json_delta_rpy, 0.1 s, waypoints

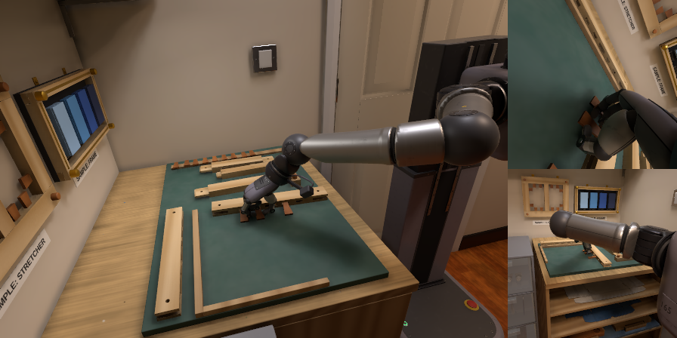R 60 -674 17, -17 1 -99, -5 -100 0, 7, tips 14 25 90, 15 51 91, 5 36 61, -8 34 54. Base. Camera 620 -771 449, -87 15 -46, 21 98 -8

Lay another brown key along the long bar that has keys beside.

{"arm": {"position": {"x": 0.4, "y": 0.4, "z": -0.5}, "rotation": {"roll": -0.1, "pitch": -0.6, "yaw": -0.2}, "grip": 0.04, "thumb": {"thumb_x": 1.0, "thumb_y": 2.7, "thumb_z": -0.6}, "index": {"index_x": 0.8, "index_y": -2.4, "index_z": -0.3}, "middle": {"middle_x": 0.0, "middle_y": 0.0, "middle_z": -3.0}, "ring": {"ring_x": 0.0, "ring_y": 0.0, "ring_z": -2.0}}, "base": {"forward": 0.2, "left": -0.2, "turn_left": 0.0}}
